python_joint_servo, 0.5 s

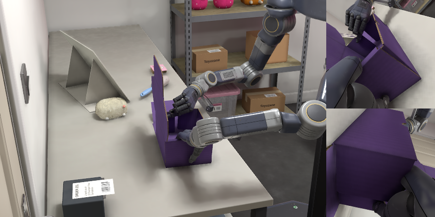R joints 65 29 -86 96 63 -21 -103, 585 -106 80, 93 -1 -36, 8 98 18, 0, tips 15 39 124, 17 50 124, 7 45 63, -10 43 56, -22 42 51. L joints 29 63 -65 42 105 -80 -100, 592 130 31, 14 -25 -96, 17 96 -23, 11, tips 15 -36 123, 21 -63 125, 4 -62 124, -12 -62 121, -29 -71 109. Torso joints 557. Base. Camera 1058 1324 792, -27 -87 -41, -95 31 -3
right.servo_j([1.131, 0.503, -1.496, 1.670, 1.107, -0.370, -1.801])
right.gripper.move(0.000)
right.move_thumb(0.015, 0.039, 0.124)
right.move_index(0.017, 0.050, 0.124)
right.move_middle(0.007, 0.045, 0.063)
right.move_ring(-0.010, 0.043, 0.056)
right.move_little(-0.022, 0.042, 0.051)
left.servo_j([0.499, 1.107, -1.127, 0.740, 1.839, -1.393, -1.745])
left.gripper.move(0.011)
left.move_thumb(0.015, -0.036, 0.123)
left.move_index(0.021, -0.063, 0.125)
left.move_middle(0.004, -0.062, 0.124)
left.move_ring(-0.012, -0.062, 0.121)
left.move_little(-0.029, -0.071, 0.109)
torso.move(0.557)
base.move(0.000, 0.000, 0.000)

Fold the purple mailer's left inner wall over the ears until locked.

right.servo_j([1.141, 0.505, -1.530, 1.657, 1.139, -0.336, -1.853])
right.move_thumb(0.025, 0.070, 0.108)
right.move_index(0.024, 0.021, 0.106)
right.move_ring(-0.010, 0.044, 0.056)
right.move_little(-0.021, 0.042, 0.051)
left.servo_j([0.500, 1.109, -1.127, 0.742, 1.827, -1.397, -1.728])
left.gripper.move(0.007)
left.move_thumb(0.016, -0.040, 0.122)
left.move_index(0.021, -0.061, 0.125)
left.move_middle(0.004, -0.060, 0.124)
left.move_ring(-0.012, -0.061, 0.121)
left.move_little(-0.028, -0.069, 0.109)
base.move(0.000, 0.000, -0.001)
